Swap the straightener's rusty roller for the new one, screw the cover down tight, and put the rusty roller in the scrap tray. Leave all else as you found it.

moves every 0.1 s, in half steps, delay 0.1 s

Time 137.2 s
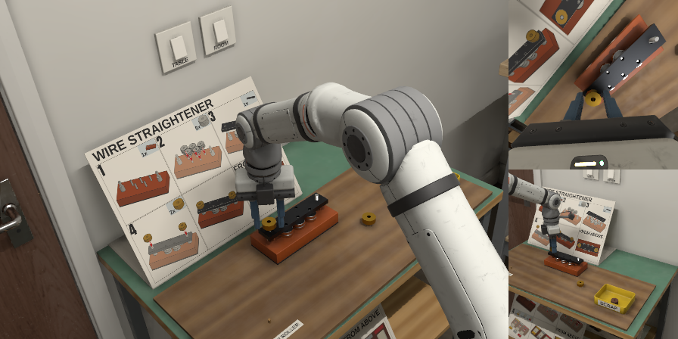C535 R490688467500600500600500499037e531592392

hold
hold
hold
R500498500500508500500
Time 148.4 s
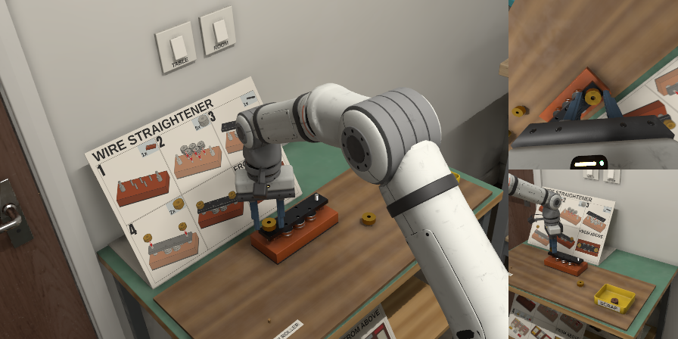C535 R490689467500600499401500488037e531592393

R500498500500392498500
R500500500500392500500
R500500500500390500500
R502500500500390500500
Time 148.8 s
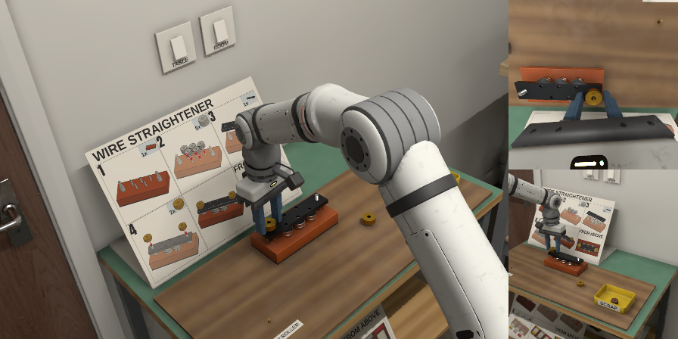C535 R490689467500600500439500421037e531592393

R500500500500390500500
R500500500500390500500
R500498500502390500500
R500498500502390500500
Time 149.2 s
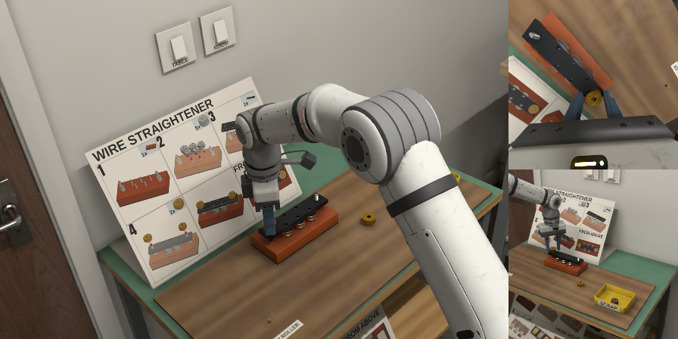C535 R490689467500600500516500401037e531592393

R500500500502390500500
R500500500500390500500
R500500500500390500500
R500500500500390500500
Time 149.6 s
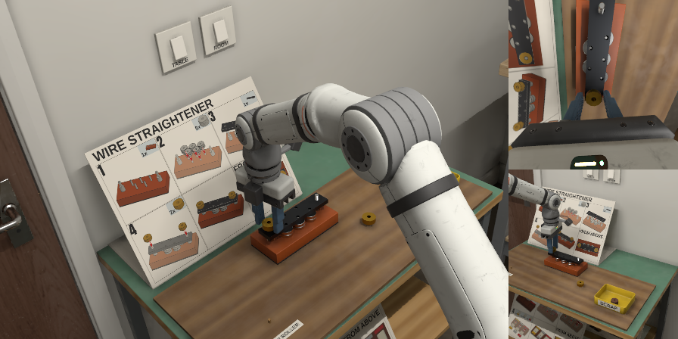C535 R490689467500600500582500443037e531592392

R500500500502398500500
R500498500502436500500
R500498500500476500500
hold
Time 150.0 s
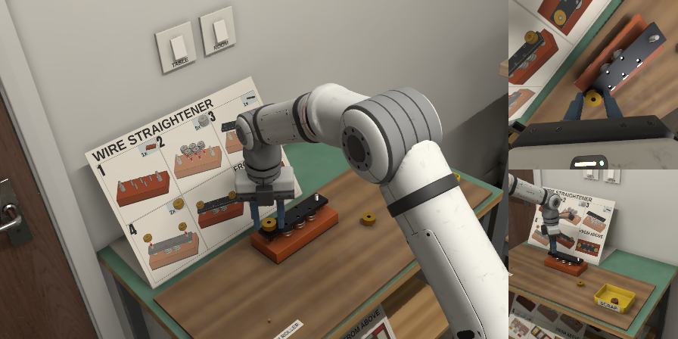C535 R490689467500600501600500498037e531592392

hold
R502500500500500500485
hold
hold
hold
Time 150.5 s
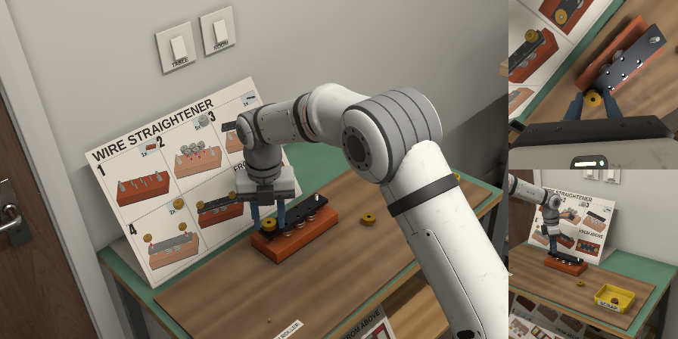C535 R490689467500600500600500499033e531592392

hold
hold
R500498498500508500500
R500498498500544500490
R500500498500584500500
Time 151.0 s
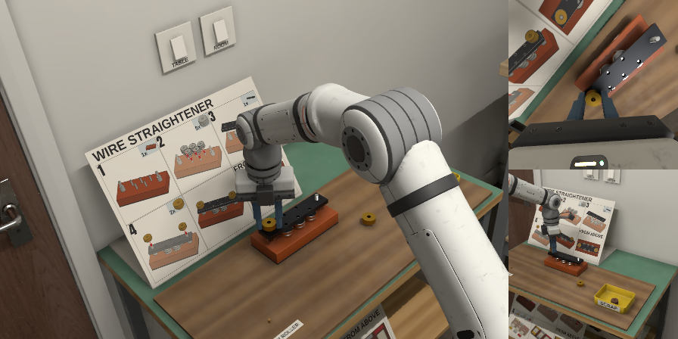C535 R490689467500600500600500497029e531592392

R500500498500602500500
R500500498500606500500
R500500500500608500500
R498498500500608500500
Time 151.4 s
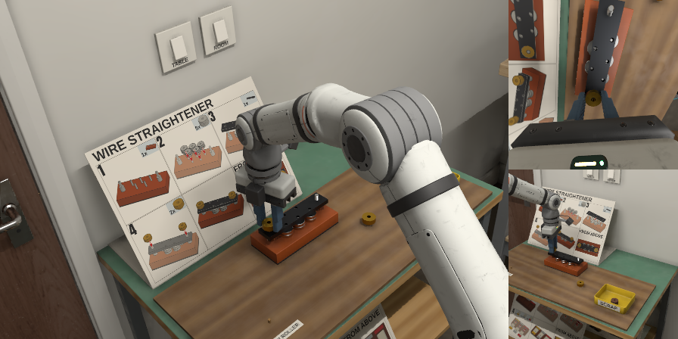C535 R490689467500600501576500435028e531592392

R498498500500608500500
R498498500500608502500
R498500500500608502500
R498500502500606502500
